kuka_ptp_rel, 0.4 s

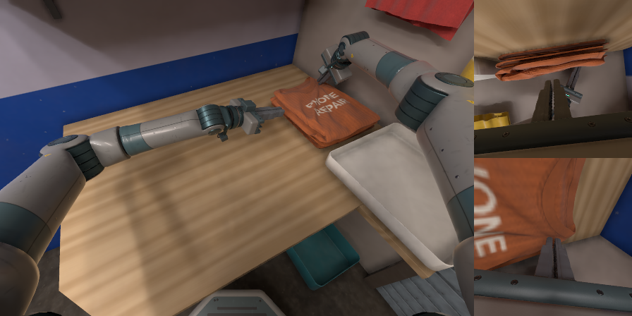R joints 84 25 -87 35 -102 49 -100, 968 -366 866, 60 -1 -80, 73 41 55, 4. L joints 64 23 -79 96 38 -19 29, 708 -144 902, 47 -84 -26, 87 49 1, 5. Torso joints 626. Base. Head 0 50. Camera 133 0 1346, 64 0 -77, 0 -100 0

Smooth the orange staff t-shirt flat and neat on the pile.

R: PTP_REL {A1 -0.17, A2 -0.05, A3 0.07, A4 -0.30, A5 0.11, A6 -0.18, A7 -0.29}
R: GRIP(7.2)
L: GRIP(7.4)
